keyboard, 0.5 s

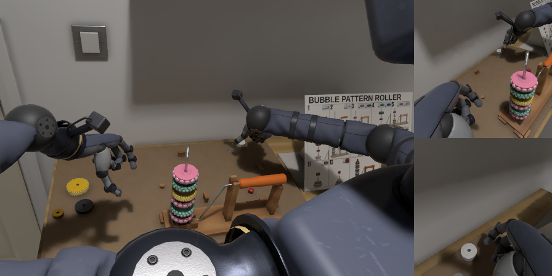R 194 595 854, -32 89 32, 71 0 71, 44, tips 15 6 120, 15 87 121, 6 44 74, -10 40 66, -21 40 59. L -119 459 474, 44 89 -9, -19 -1 -98, 44, tips 15 -6 121, 15 -87 122, 6 -43 74, -10 -40 66, -21 -39 59. Base. Camera 670, 7 58 81, 99 -11 0

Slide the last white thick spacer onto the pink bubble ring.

R> d13 f15 w28 e5 x1
